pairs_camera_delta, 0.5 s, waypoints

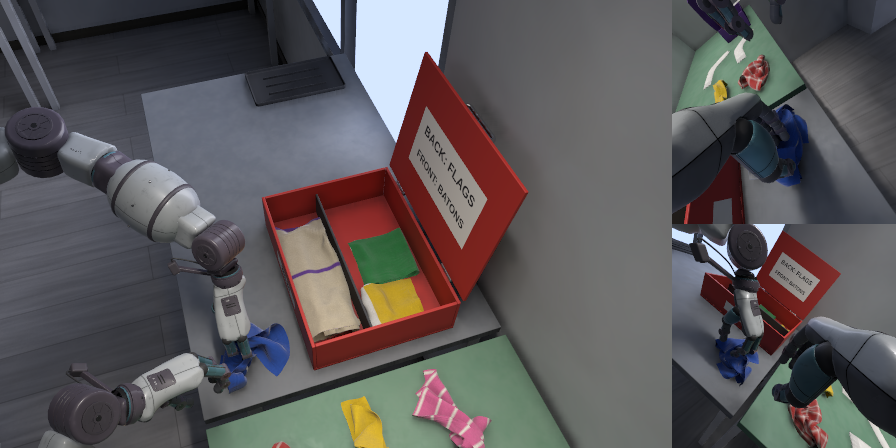R -257 316 1112, 21 49 85, 80 -59 14, 40, tips 21 28 153, 30 88 155, 6 88 154. L -232 252 1325, -6 49 87, -35 -83 44, 36, tips 21 -30 153, 30 -86 155, 6 -86 154. Base. Camera 1254, 0 -63 -78

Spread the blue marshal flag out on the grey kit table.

R: position x=+0 y=+0 z=+0 grip=-1 thumb thumb_x=+0 thumb_y=+1 thumb_z=+0 index index_x=+0 index_y=-1 index_z=+0 middle middle_x=+0 middle_y=+0 middle_z=+0 | L: position x=+0 y=+6 z=+10 rotation rx=-0.1 ry=+0.1 rz=-0.4 grip=+1 thumb thumb_x=+0 thumb_y=+0 thumb_z=+0 index index_x=+0 index_y=+0 index_z=+0 middle middle_x=+0 middle_y=+0 middle_z=+0 | base forward=+0 left=+0 turn_left=+0.0
